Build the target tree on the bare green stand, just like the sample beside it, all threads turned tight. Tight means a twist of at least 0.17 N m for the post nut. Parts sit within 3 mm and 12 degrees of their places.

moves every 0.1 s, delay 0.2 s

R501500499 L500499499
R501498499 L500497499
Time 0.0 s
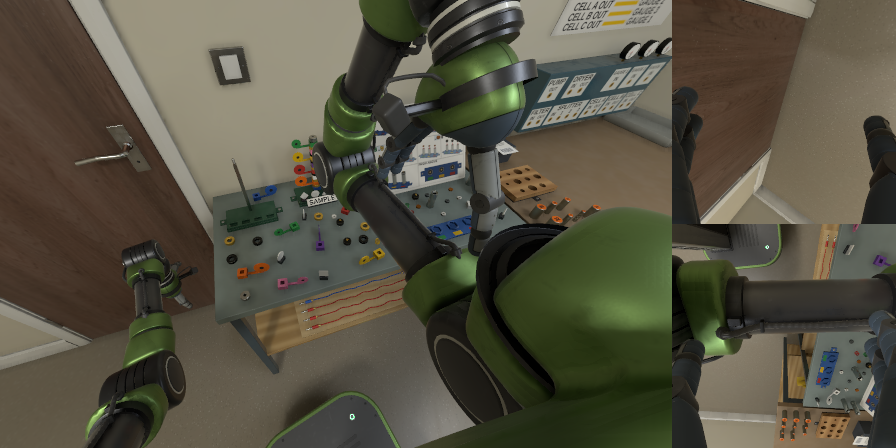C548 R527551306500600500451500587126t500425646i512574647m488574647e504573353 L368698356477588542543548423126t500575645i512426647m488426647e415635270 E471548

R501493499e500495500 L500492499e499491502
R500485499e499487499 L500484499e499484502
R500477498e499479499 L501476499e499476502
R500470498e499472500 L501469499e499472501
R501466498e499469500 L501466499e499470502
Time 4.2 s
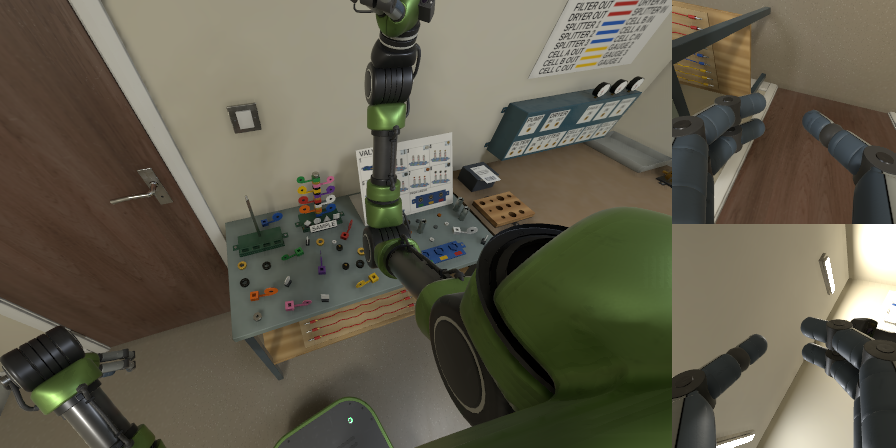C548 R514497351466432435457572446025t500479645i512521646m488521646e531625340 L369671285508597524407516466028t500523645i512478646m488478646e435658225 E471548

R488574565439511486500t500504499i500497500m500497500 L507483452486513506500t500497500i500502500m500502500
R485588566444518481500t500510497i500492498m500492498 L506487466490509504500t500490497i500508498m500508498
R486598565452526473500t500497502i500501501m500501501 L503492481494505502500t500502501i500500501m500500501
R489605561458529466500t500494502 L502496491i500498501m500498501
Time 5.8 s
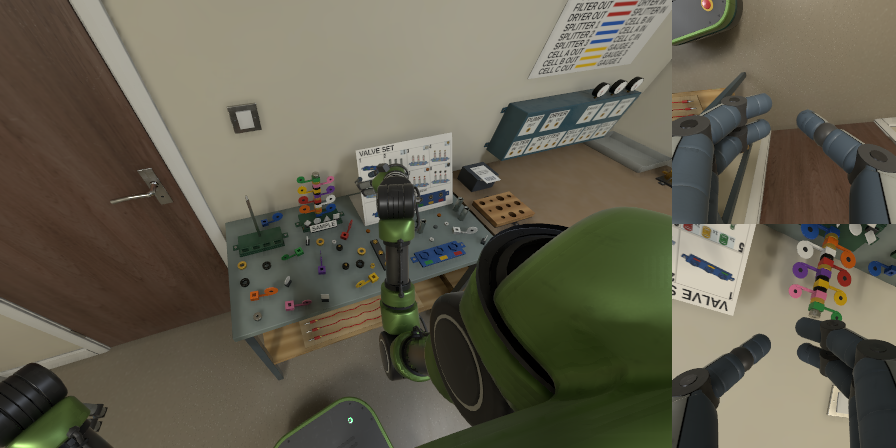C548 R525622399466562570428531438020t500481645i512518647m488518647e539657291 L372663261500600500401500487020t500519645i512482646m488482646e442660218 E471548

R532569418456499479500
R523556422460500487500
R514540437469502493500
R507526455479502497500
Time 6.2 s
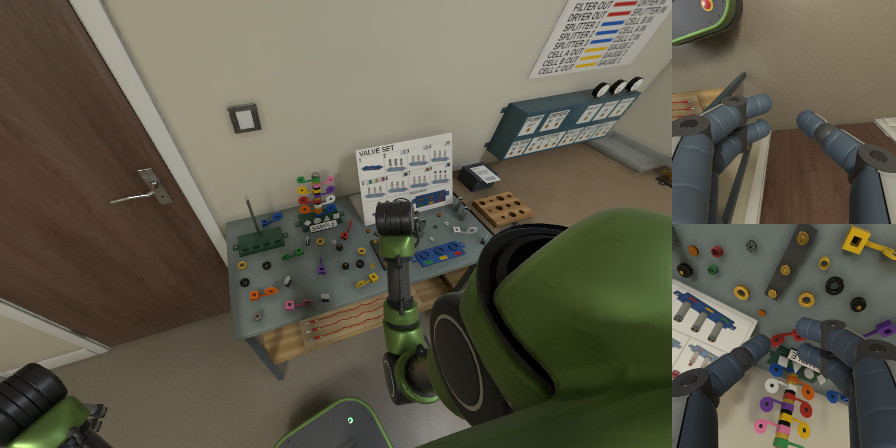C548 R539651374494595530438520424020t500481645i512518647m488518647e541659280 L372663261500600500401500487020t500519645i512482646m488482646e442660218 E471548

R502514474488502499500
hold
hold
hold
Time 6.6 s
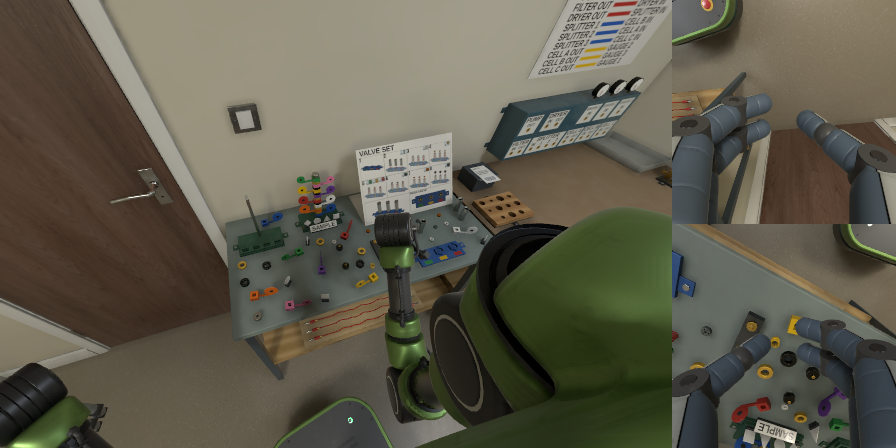C548 R543662357500600502437502422020t500481645i512518647m488518647e542660274 L372663261500600500401500487020t500519645i512482646m488482646e442660218 E471548

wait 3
R501499499 L501499499
L501499498
hold
hold
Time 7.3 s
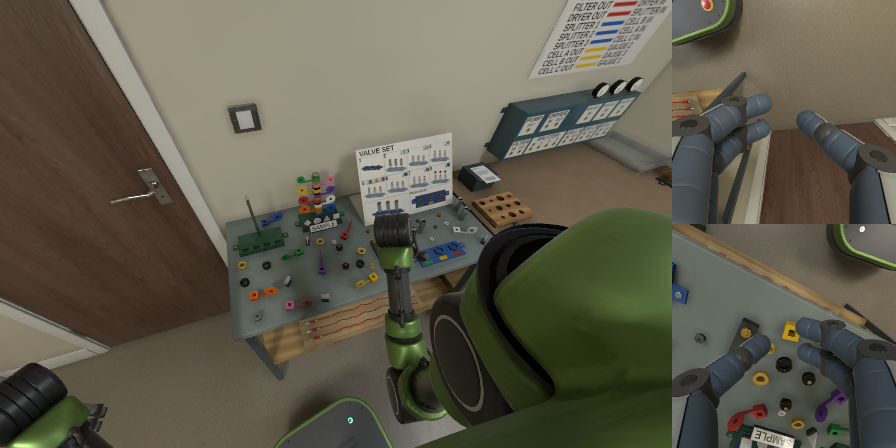C548 R543663356500600500437500422020t500481645i512518647m488518647e542660274 L372663261500600500401500487020t500519645i512482646m488482646e442660218 E471548

hold
hold
L504497504
L509495510
L518495522500503500500
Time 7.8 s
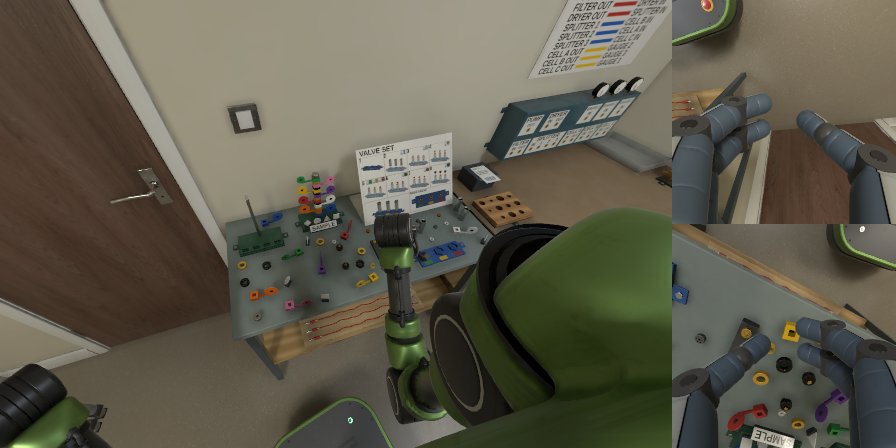C548 R543663356500600500437500422020t500481645i512518647m488518647e542660274 L372663261500600500401500487020t500519645i512482646m488482646e442660218 E471548

L528497533500506500500
L536500543500509500500
L541502548500511500500
L543504551500513500500
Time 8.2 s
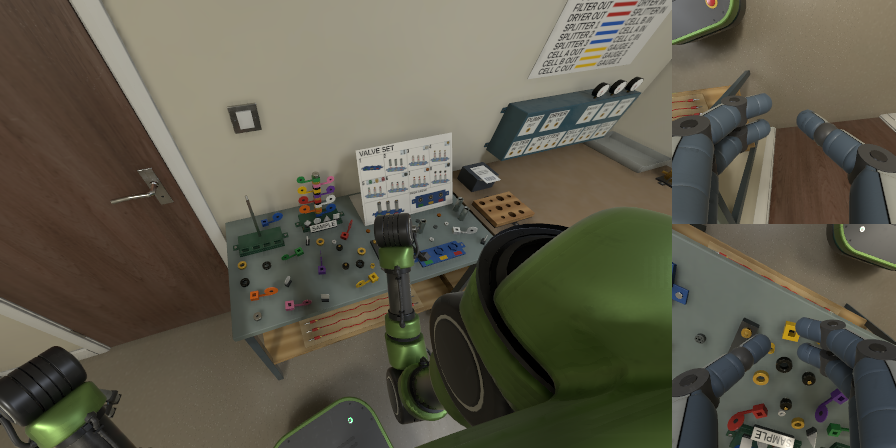C548 R543663356500600500437500422020t500481645i512518647m488518647e542660274 L378662268500600500400500491020t500519645i512482646m488482646e442660220 E471548

L543505551500513500500
L543505552500513500500
L543505552501512500500
L544505552501511499500
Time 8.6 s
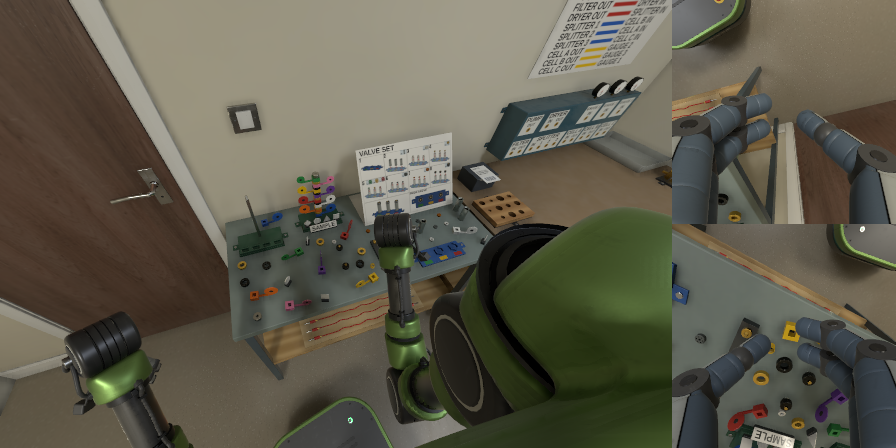C548 R543663356500600500437500422020t500481645i512518647m488518647e542660274 L392663285499600499400499505020t500519645i512482646m488482646e442659222 E471548

L544505552501510499500
L544505551501510499500
L543505551501509500500
L543506551501508500500
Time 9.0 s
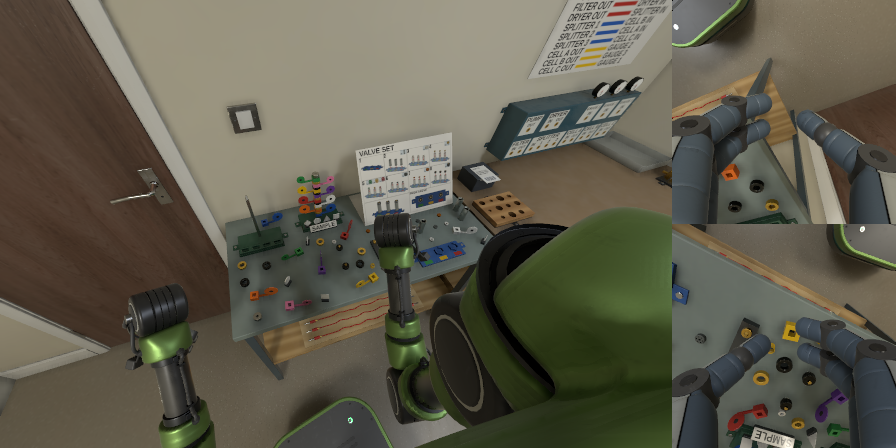C548 R543663355500600500437500422020t500481645i512518647m488518647e542660274 L406665302499600499402500517020t500519645i512482646m488482646e442658229 E471548

L543506551500507500500
L541507550
L538508546
L529509535501500499500
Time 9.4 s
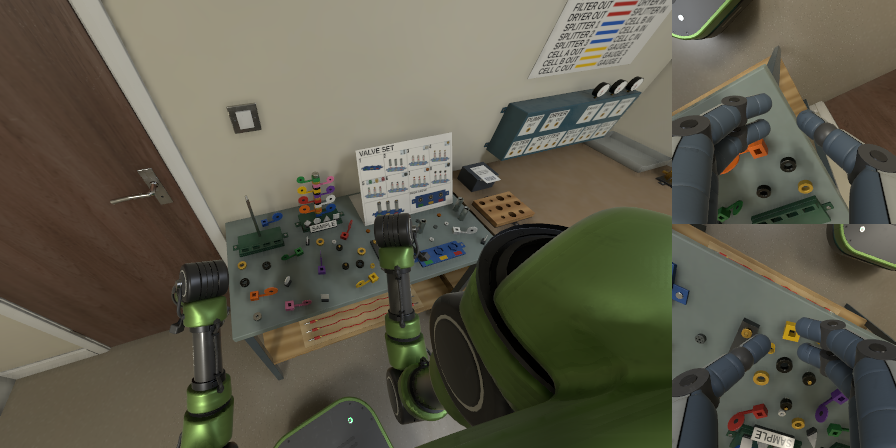C548 R543663355500600500437500422020t500481645i512518647m488518647e542660274 L420667319499600499403499526020t500519645i512482646m488482646e443656240 E471548

L520509523501499499500
L511506512
L505503505501499500500
hold
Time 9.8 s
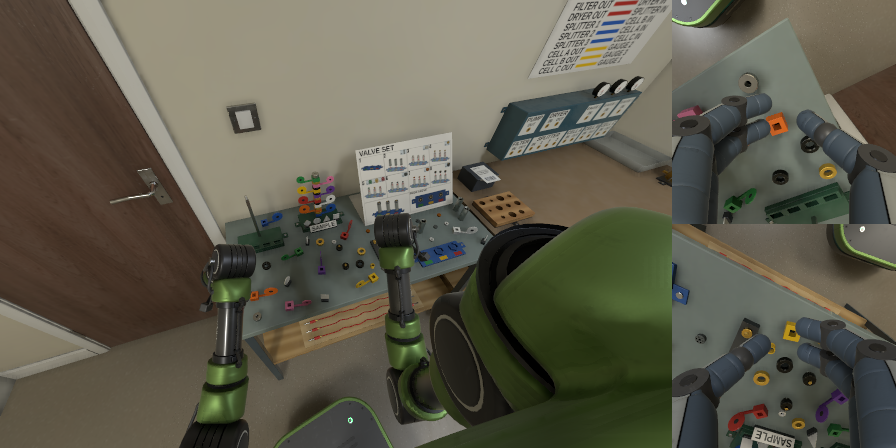C548 R543663355500600500437500422020t500481645i512518647m488518647e542660273 L429670330499600499404500526020t500519645i512482646m488482646e446653248 E471548

L500500499
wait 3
B500500499
R500499499 B501503492
B504507478
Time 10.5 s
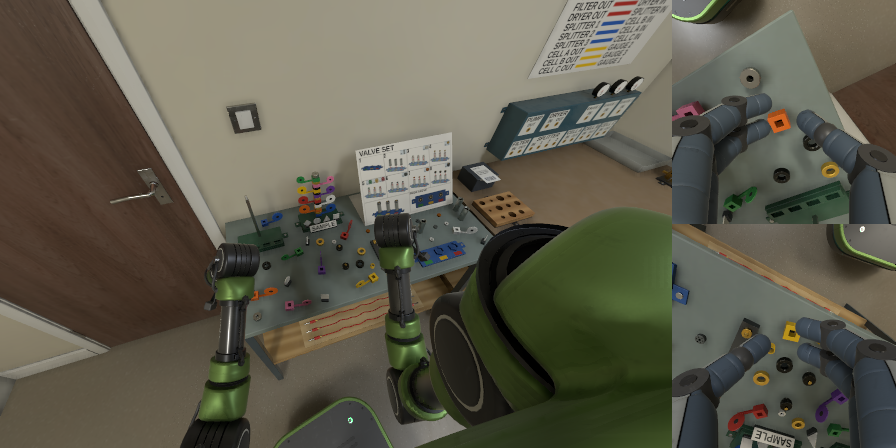C548 R543663355500600500437500422020t500481645i512518647m488518647e542660274 L429671331499600500403499526020t500519645i512482646m488482646e446653249 E471548

B507512462
B509517448
B511520439
B513522433
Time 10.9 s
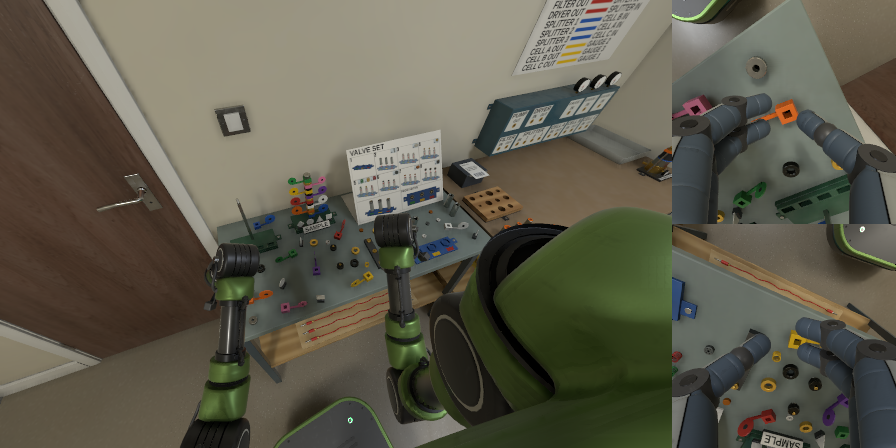C548 R542663355500600500437500422020t500481645i512518647m488518647e541660273 L429671331499600500403499526020t500519645i512482646m488482646e445653250 E471548

B513522430
B512521432
B511519438
B510516447
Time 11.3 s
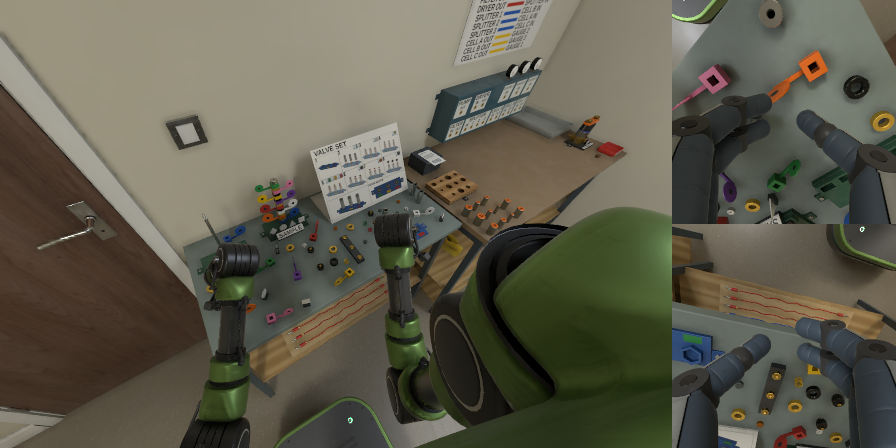C548 R543663356500600500437500422020t500481645i512518647m488518647e542660274 L429671331499600500403499526020t500519645i512482646m488482646e446653249 E471548

B507513460
B504508475
hold
hold
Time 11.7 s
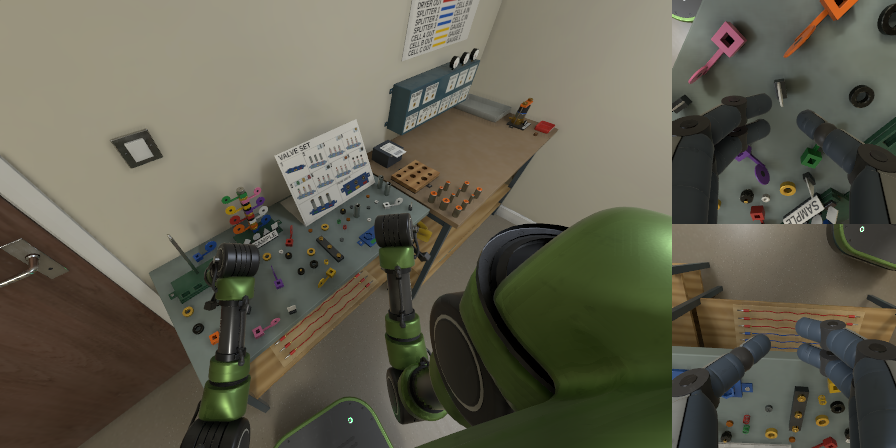C548 R543663355500600500437500422020t500481645i512518647m488518647e542660274 L430671331499600500403499526020t500519645i512482646m488482646e447653249 E471548

hold
hold
hold
hold
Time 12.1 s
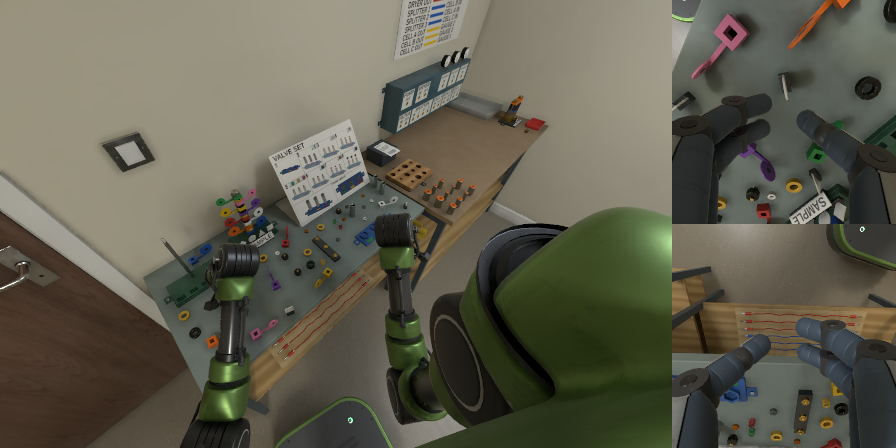C548 R543663355500600500437500422020t500481645i512518647m488518647e541660274 L429671331499600500403499526020t500519645i512482646m488482646e446653249 E471548

hold
hold
hold
E510504
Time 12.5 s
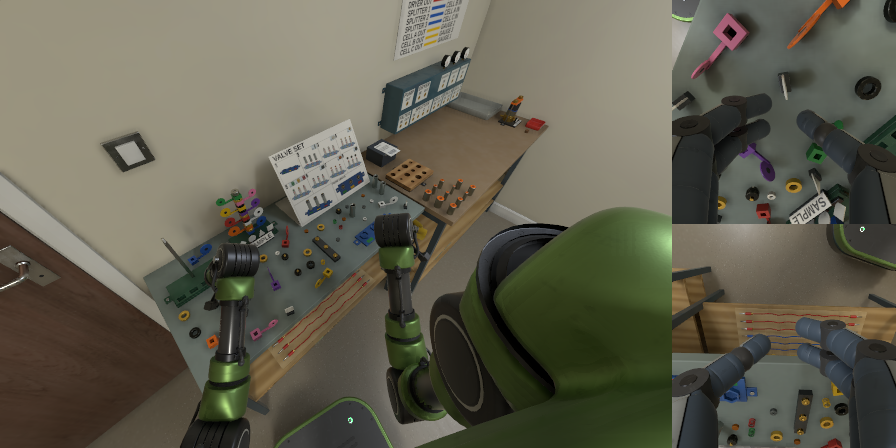C548 R543663355500600500437500422020t500481645i512518647m488518647e542660274 L429671331499600500403499526020t500519645i512482646m488482646e446653249 E471548

E535514
E566527
E590537
E596539
E580532
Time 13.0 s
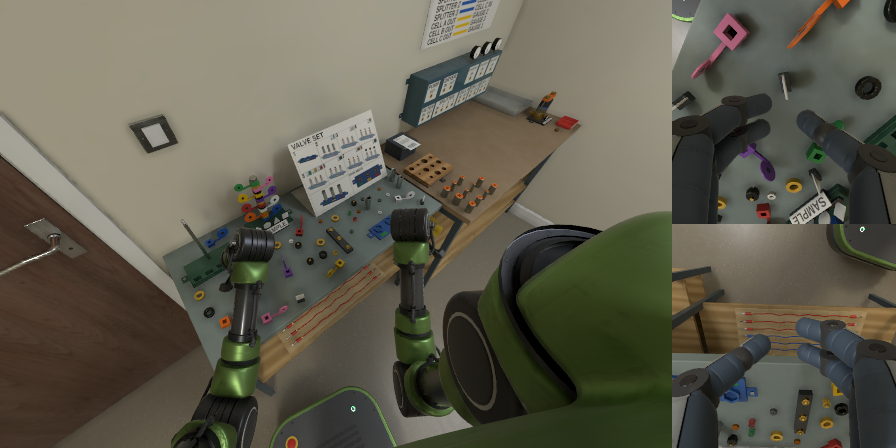C551 R557662350500600500428500430020t500481645i512518647m488518647e546659269 L442670340499600500407499537020t500519645i512482646m488482646e449652256 E478551

E549520
hold
hold
hold
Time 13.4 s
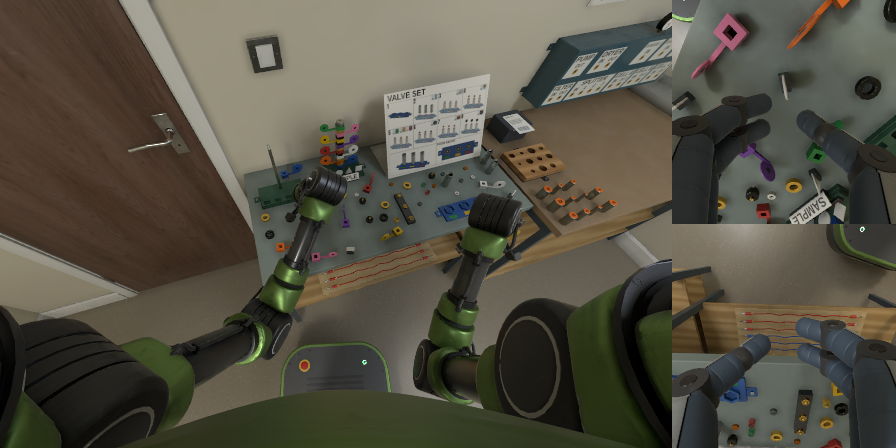C559 R595660325500600500409500460020t500481645i512518647m488518647e556656253 L483668355499600500426499567020t500519645i512482646m488482646e460650274 E498559

hold
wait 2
L499504499
L499509499
L498520499500499500500
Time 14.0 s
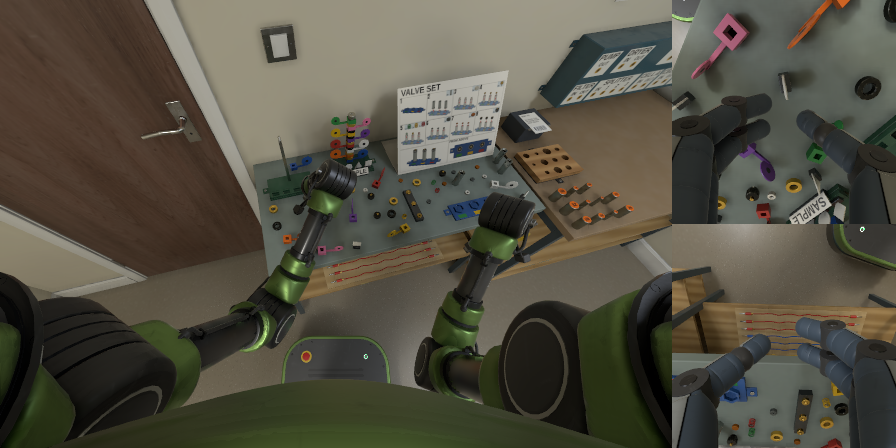C560 R597659323500600500407500462020t500481645i512518647m488518647e557656251 L486667356499600500428499569020t500519645i512482646m488482646e462650276 E500560

L498528499
L498535499
L498537499500499499500
L498531499
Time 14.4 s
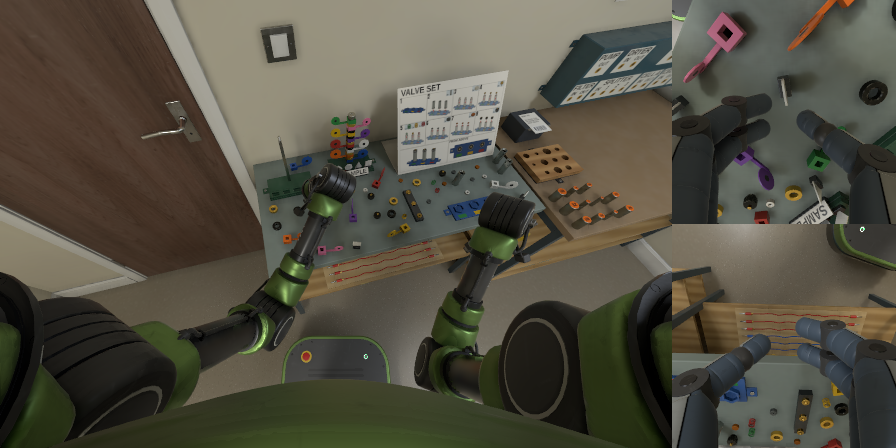C560 R597659323500600500407500462020t500481645i512518647m488518647e557656251 L486673356499600500427499569020t500519645i512482646m488482646e461650274 E500560

L499522499
L499512499
hold
hold
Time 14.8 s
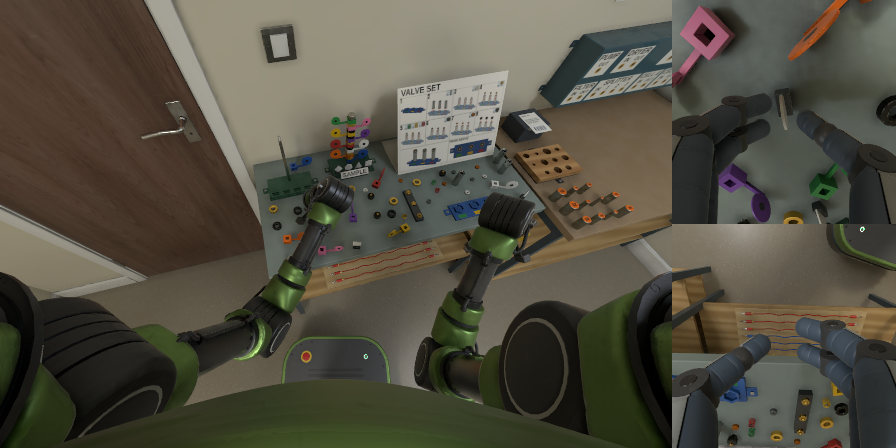C560 R597659323500600500407500462020t500481645i512518647m488518647e557656251 L486684356500600500427500568020t500519645i512482646m488482646e459652271 E500560

hold
hold
Lt500495500i500505500m500505500
hold
Lt500495500
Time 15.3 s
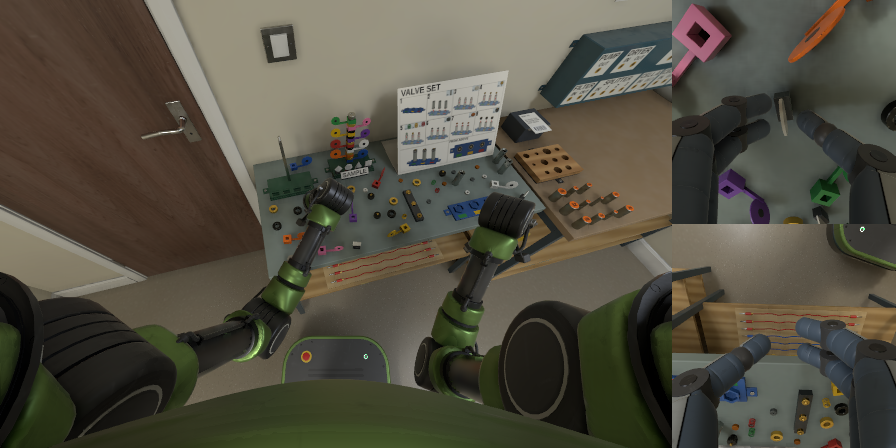C560 R597659323500600500407500462020t500481645i512518647m488518647e557656251 L486685356500600500427500568020t500519645i512482646m488482646e458652271 E500560

Lt500495500i500505500m500505500
L500500499t500495500i500505500m500505500
Lt500495500i500505500m500505500
Lt500495500i500505500m500505500
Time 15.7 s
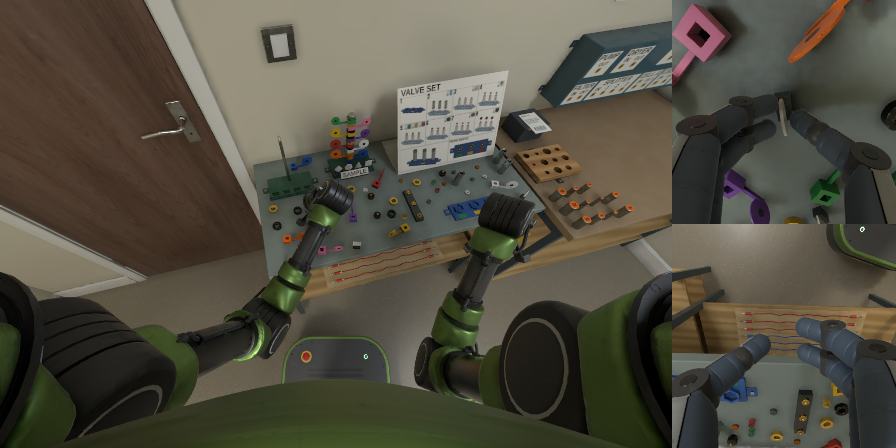C560 R597659323500600500407500462020t500481645i512518647m488518647e557656251 L486685356500600500427500568008t500513646i512488647m488488647e458652271 E500560

Lt500495500i500505500m500505500
L499499499t500499500i500501500m500501500
Lt500495497i500504498m500503498
Lt500490494i500507496m500507496
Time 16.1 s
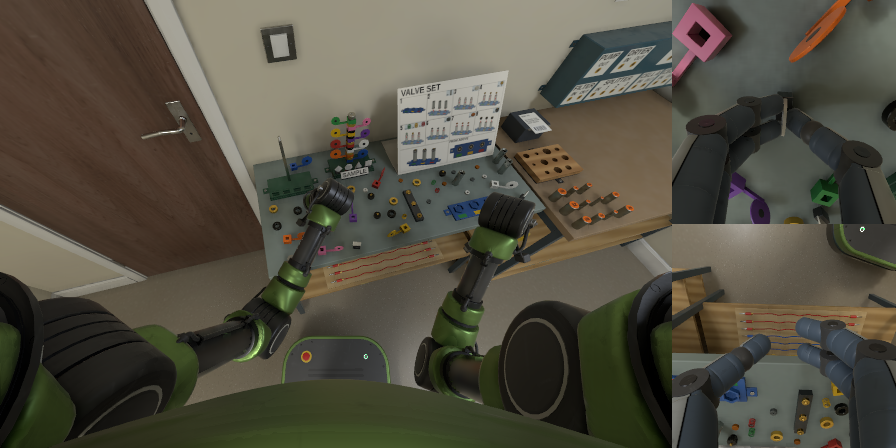C560 R597659323500600500407500462020t500481645i512518647m488518647e557656251 L486685356500600500427500568000t500509646i512492647m488492647e459652271 E500560

Lt500487493i500509495m500510495
L499496500t500489494i500509496
L497491502500499500500t500489495
L491485509500502500500
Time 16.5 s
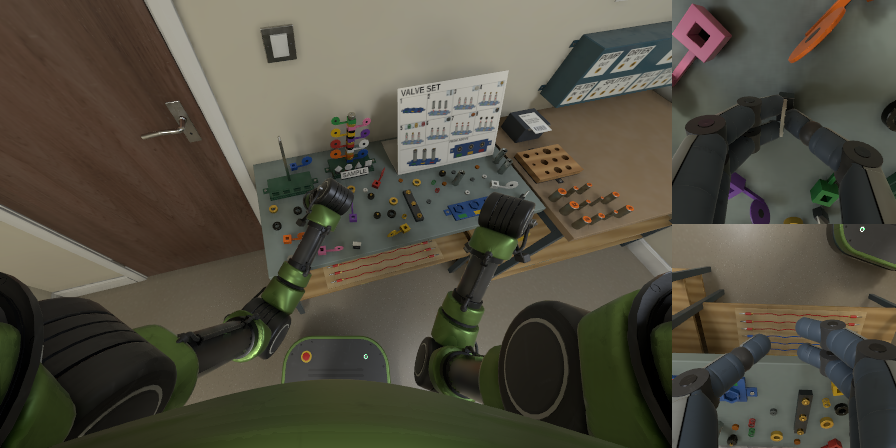C560 R597659323500600500407500462020t500481645i512518647m488518647e557656251 L486685356500600500427500568000t500507644i512492646m488492646e458652271 E500560

L481481520500506500500
L471480532500511500500
L463482541500514500500
L459485546500517500500
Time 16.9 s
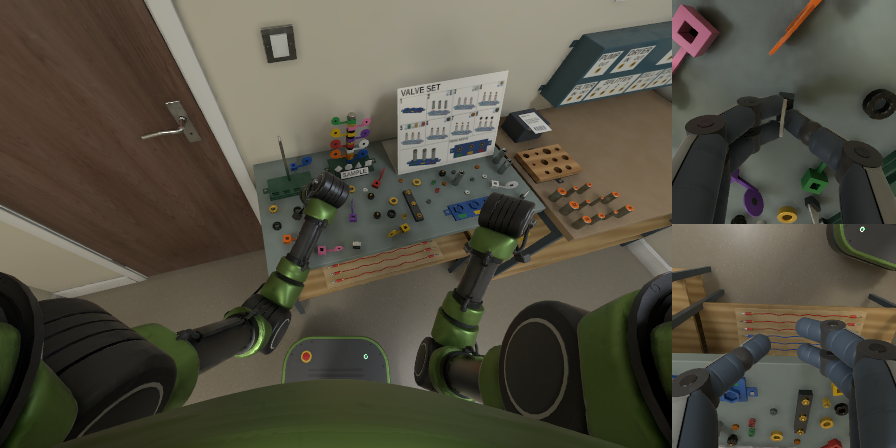C560 R597659323500600500407500462020t500481645i512518647m488518647e557656252 L482680360500600500429500570000t500507644i512492646m488492646e458651273 E500560

L457487548501520500500
L456487548501521500500
L456488548501522500500
L459491544501522500500
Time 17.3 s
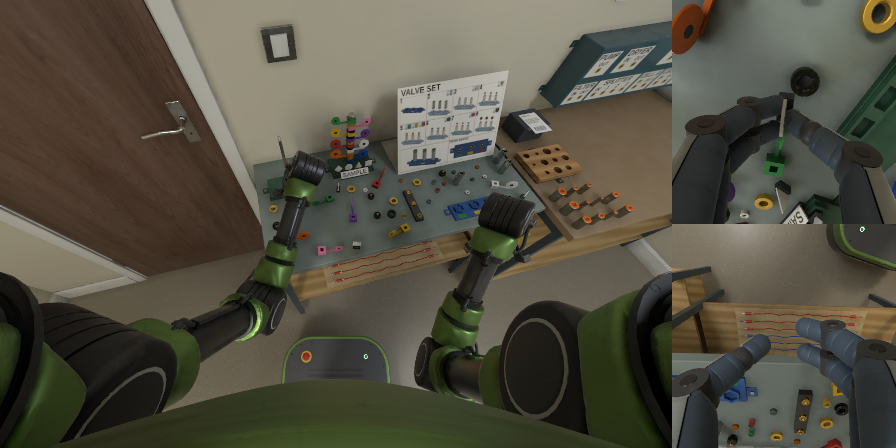C560 R597659322500600500407500462020t500481645i512518647m488518647e557656251 L470676375500600499444501583000t500507644i512492646m488492646e456648281 E500560

L465497538501521500500
L474503528502517500500
L484508518501512500500
L491509509501507500500
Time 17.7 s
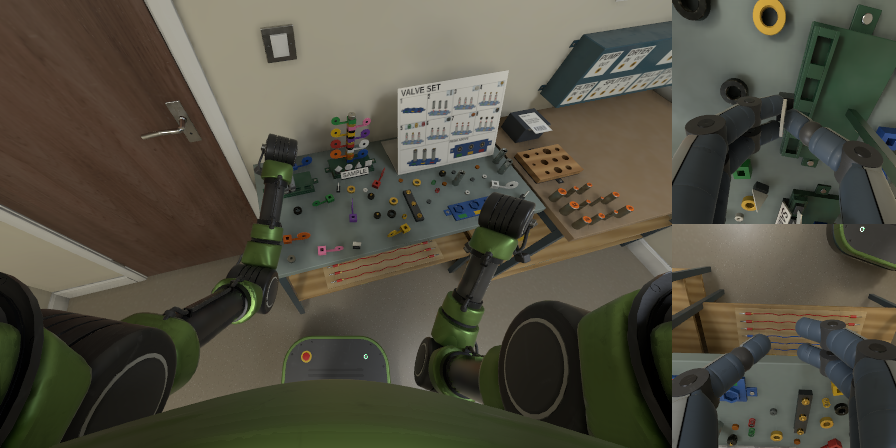C560 R597659322500600500407500462020t500481645i512518647m488518647e557656251 L457674389500600499466501594000t500507644i512492646m488492646e452645290 E500560

hold
hold
hold
hold
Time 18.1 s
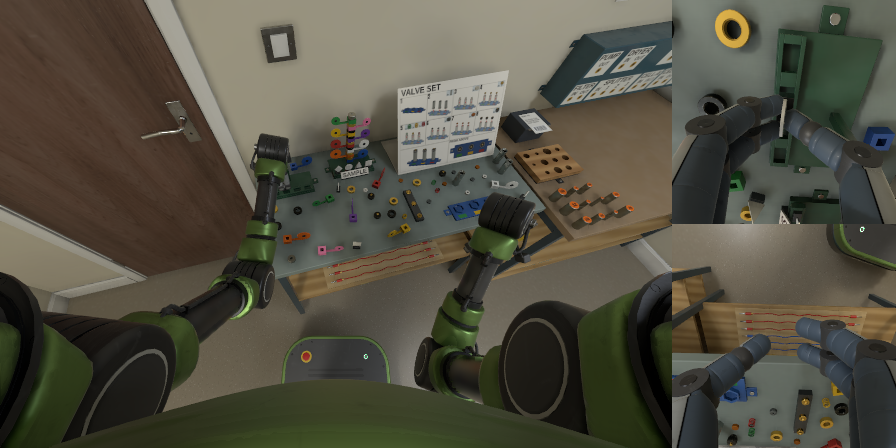C560 R597659322500600500407500462020t500481645i512518647m488518647e557656251 L454676392500600500473500596000t500507644i512492646m488492646e450643292 E500560

hold
L500501499
L500503499
L501505499500500499500
L501506500
L500506500
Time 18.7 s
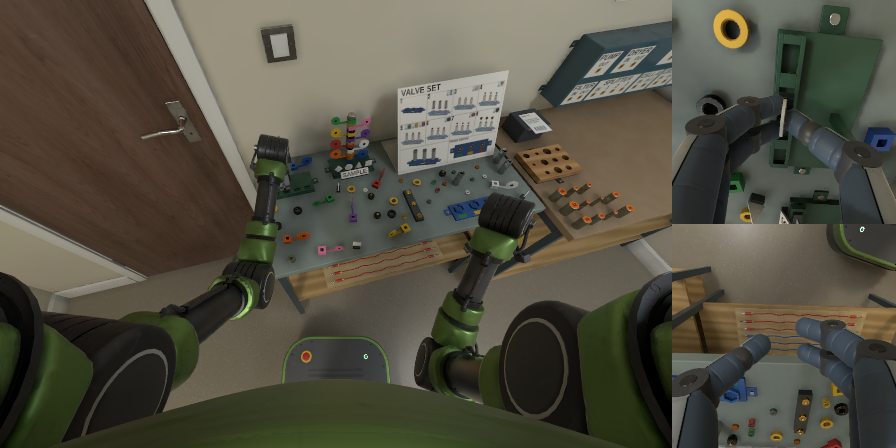C560 R597659322500600500407500462020t500481645i512518647m488518647e557656251 L454677392500600500473500596000t500507644i512492646m488492646e450644292 E500560

L500506499
L499506499
L500506499
L500506499
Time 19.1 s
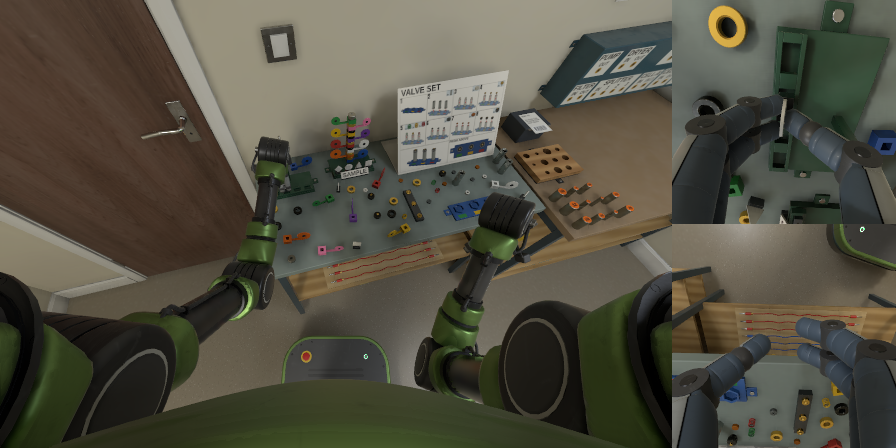C560 R597659322500600500407500462020t500481645i512518647m488518647e557656251 L454679393501600500474500596000t500507644i512492646m488492646e450644292 E500560

L500506499
L500506499
L500505499
hold
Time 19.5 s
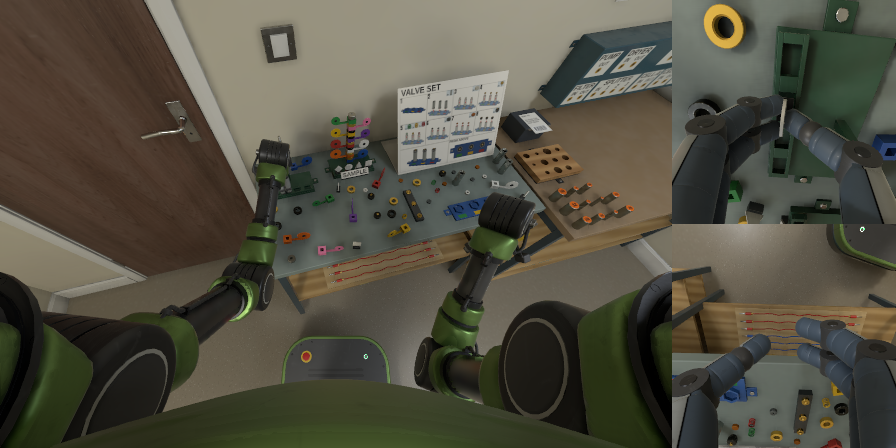C560 R597659322500600500407500462020t500481645i512518647m488518647e557656251 L454681393501600500473500596000t500507644i512492646m488492646e450644291 E500560

hold
hold
Lt500494498i500506498m500506498
L499499499t500499500i500501500m500501500
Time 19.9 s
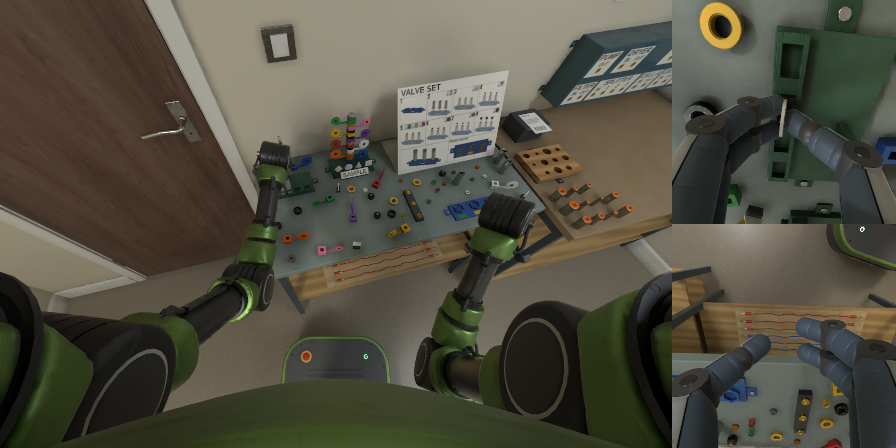C560 R597659322500600500407500462020t500481645i512518647m488518647e557656251 L454682393501600500473500596000t500507644i512492646m488492646e449644291 E500560

L499498499t500501500i500499500m500499500
L499497499t500502500i500497500m500497500
L499491499t500503500i500496500m500496500
L500482498t500507500i500494500m500494500
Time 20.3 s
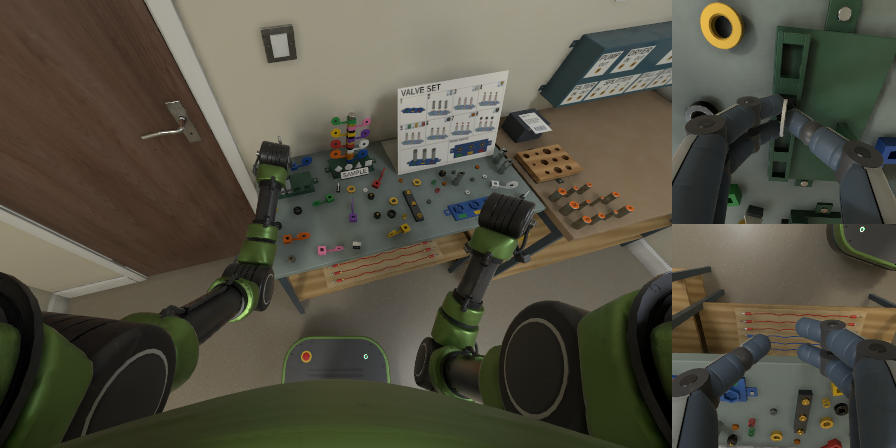C560 R597659322500600500407500462020t500481645i512518647m488518647e557656251 L454682393501600500474500596000t500508645i512492647m488492647e449644291 E500560

L501467493500499500500t500509500i500493500m500493500
L504457486500497500500i500494500m500494500
L509462470
L516476455500497500500
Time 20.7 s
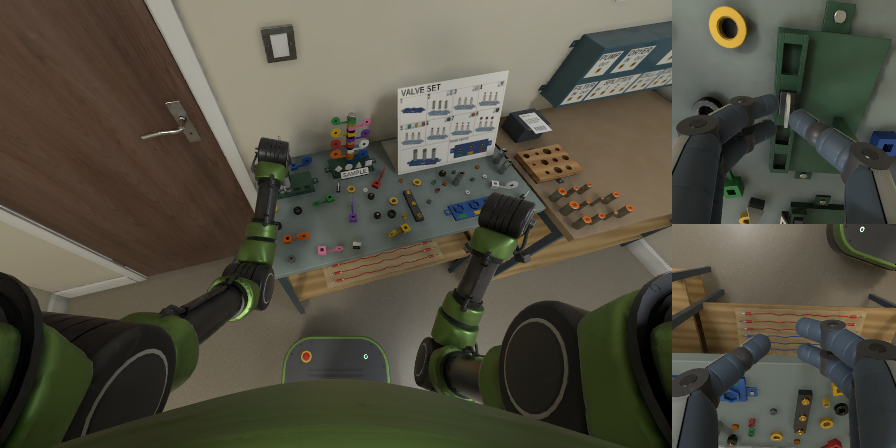C560 R597659322500600500407500462020t500481645i512518647m488518647e557656251 L454678392501600500473500596011t500514645i512486646m488486646e450644292 E500560

L526492446500499500500
L536501445500502501500
L545504448499505501500
L551503452499508500500
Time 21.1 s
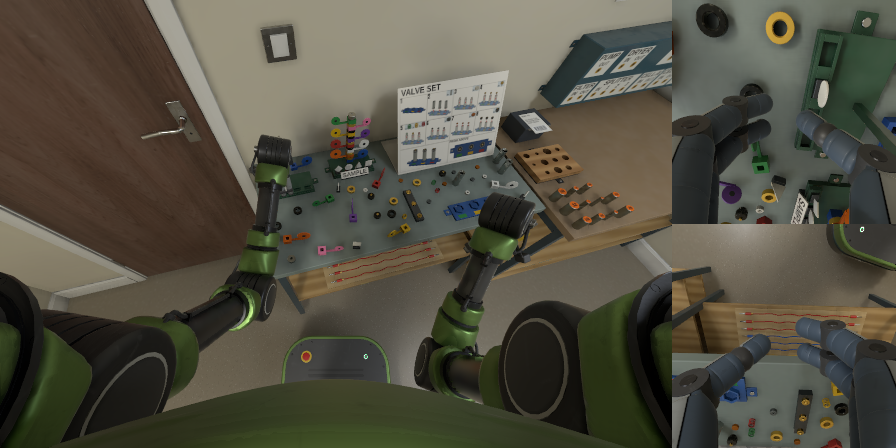C560 R597659322500600500407500462020t500481645i512518647m488518647e557656251 L459668380501600501470500596019t500519645i512483646m488483646e451647285 E500560

L555500456499510500500
L558498458499512500500
L559496460500513500500
L560495461500514500500
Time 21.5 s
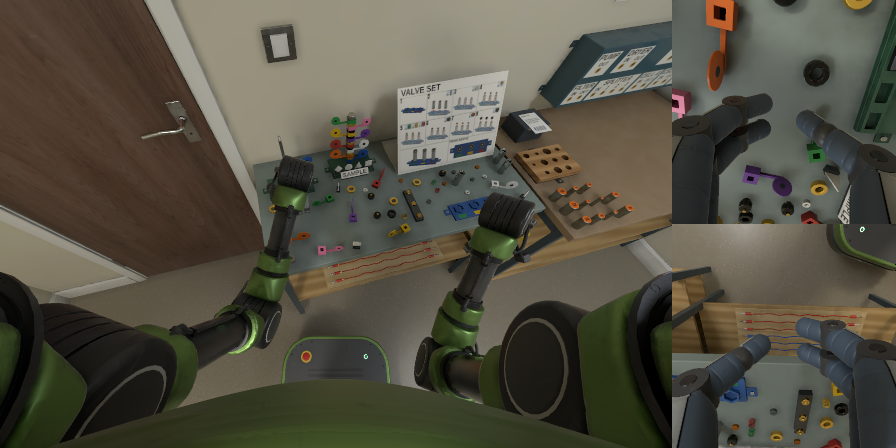C560 R597659323500600500407500462020t500481645i512518647m488518647e557656251 L474669365500600500477500597019t500519645i512482646m488482647e454651274 E500560

L560495462500514499500
L560495463499514499500
L558496464499513499500
L555496467499512500500
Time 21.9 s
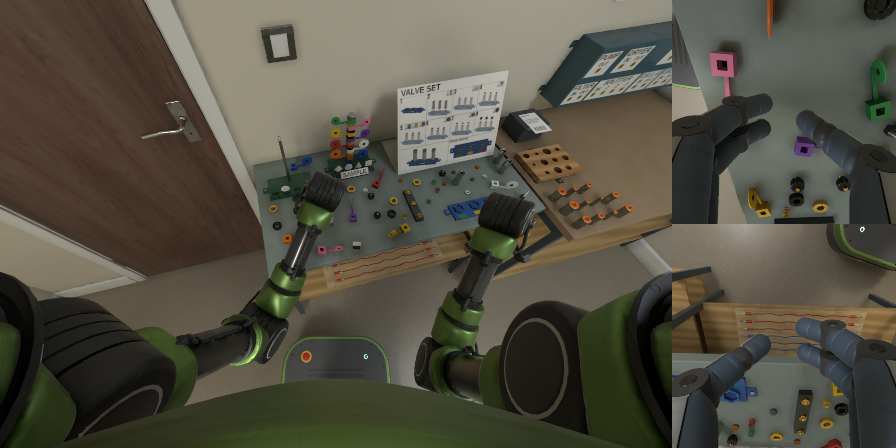C560 R597659323500600500407500462020t500481645i512518647m488518647e557656252 L494668352499600501492499600019t500519645i512482646m488482647e458653268 E500560

L544498473500510500500
L531499480500507500500
L517500488
hold
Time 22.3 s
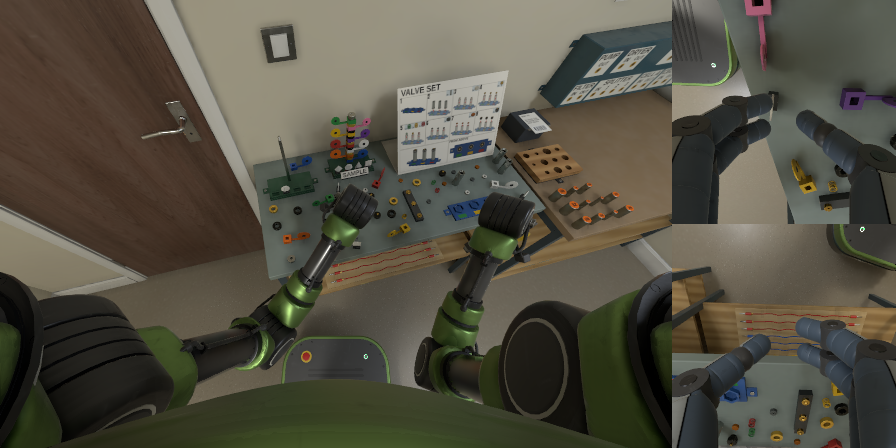C560 R597659323500600500407500462020t500481645i512518647m488518647e557656252 L512667342499600500506500600019t500519645i512482646m488482647e462652266 E500560

hold
hold
hold
L499504499
L499510499500499499500
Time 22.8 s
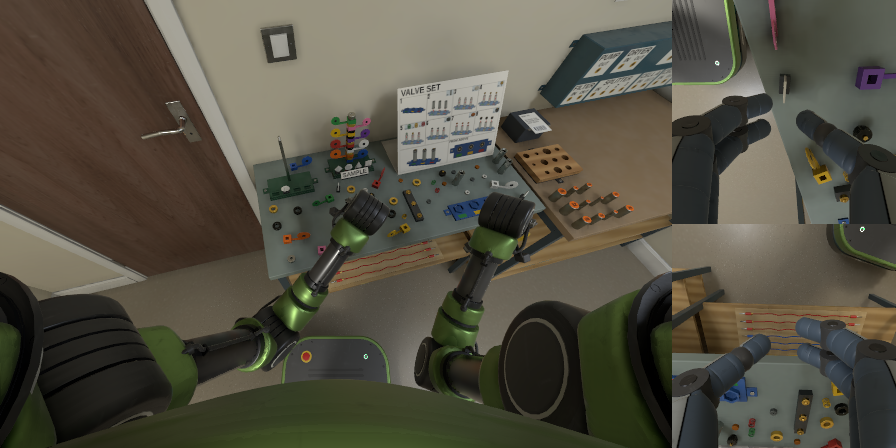C560 R597659323500600500407500462020t500481645i512518647m488518647e557656252 L517667339499600500510500600019t500519645i512482646m488482647e463652266 E500560

L499520499
L499529499500498499500
L499535499500498499500
L500537499
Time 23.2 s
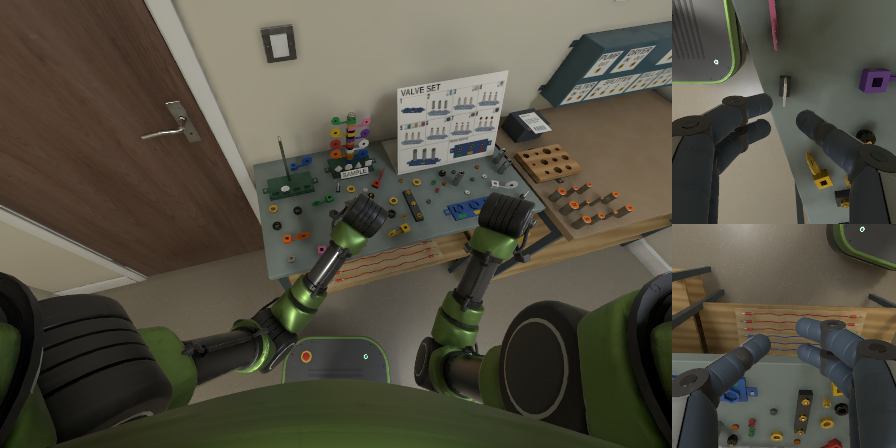C560 R597659323500600500407500462020t500481645i512518647m488518647e557656252 L517671339500600500509500600019t500519645i512482646m488482647e462653265 E500560

L499531499
L500523499
hold
L499506499
